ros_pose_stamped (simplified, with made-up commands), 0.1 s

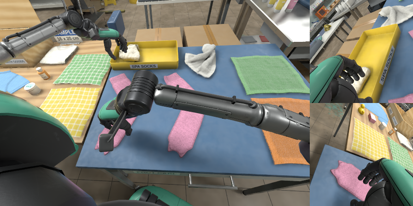R 258 255 884, 0 -1 -100, -7 100 -1, 43, tips 15 18 124, 21 76 125, 4 76 125, -12 77 122, -28 79 109. L 563 478 910, 12 -4 -99, -95 29 -12, 44, tips 15 -17 125, 21 -76 125, 4 -76 125, -12 -77 122, -28 -78 109. Base. Head 29 45. Camera 148 39 1271, 51 34 -79, 47 -88 -7
right_pose: {position: {x: 0.2584, y: 0.2553, z: 0.8843}, orientation: {x: 0.037, y: -0.999, z: 0.006, w: 0.002}}
right_gripper: {position: 0.0431}
right_thumb: {thumb_x: 0.0152, thumb_y: 0.0178, thumb_z: 0.1244}
right_index: {index_x: 0.0207, index_y: 0.0759, index_z: 0.1252}
right_middle: {middle_x: 0.0039, middle_y: 0.0758, middle_z: 0.1252}
right_ring: {ring_x: -0.0122, ring_y: 0.0771, ring_z: 0.1216}
right_little: {little_x: -0.0275, little_y: 0.0791, little_z: 0.1094}
left_pose: {position: {x: 0.5626, y: 0.4782, z: 0.9101}, orientation: {x: -0.592, y: 0.803, z: -0.050, w: 0.037}}
left_gripper: {position: 0.0443}
left_thumb: {thumb_x: 0.0150, thumb_y: -0.0170, thumb_z: 0.1247}
left_index: {index_x: 0.0213, index_y: -0.0763, index_z: 0.1253}
left_middle: {middle_x: 0.0040, middle_y: -0.0763, middle_z: 0.1251}
left_ring: {ring_x: -0.0124, ring_y: -0.0766, ring_z: 0.1220}
left_little: {little_x: -0.0278, little_y: -0.0781, little_z: 0.1091}
base: {forward: 0.0000, left: 0.0000, turn_left: 0.000}
head: {pan: 0.498, tilt: 0.781}

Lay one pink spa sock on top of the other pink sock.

right_pose: {position: {x: 0.2478, y: 0.2719, z: 0.8790}, orientation: {x: 0.036, y: -0.999, z: 0.004, w: 0.002}}
right_gripper: {position: 0.0435}
right_thumb: {thumb_x: 0.0154, thumb_y: 0.0173, thumb_z: 0.1249}
right_index: {index_x: 0.0207, index_y: 0.0762, index_z: 0.1259}
right_ring: {ring_x: -0.0122, ring_y: 0.0763, ring_z: 0.1216}
right_little: {little_x: -0.0275, little_y: 0.0789, little_z: 0.1094}
left_pose: {position: {x: 0.5426, y: 0.4736, z: 0.9015}, orientation: {x: -0.539, y: 0.841, z: -0.037, w: 0.021}}
left_gripper: {position: 0.0445}
left_thumb: {thumb_x: 0.0150, thumb_y: -0.0173, thumb_z: 0.1246}
left_index: {index_x: 0.0215, index_y: -0.0764, index_z: 0.1257}
left_middle: {middle_x: 0.0039, middle_y: -0.0761, middle_z: 0.1250}
left_ring: {ring_x: -0.0125, ring_y: -0.0767, ring_z: 0.1220}
left_little: {little_x: -0.0279, little_y: -0.0782, little_z: 0.1091}
base: {forward: 0.0000, left: 0.0001, turn_left: 0.000}
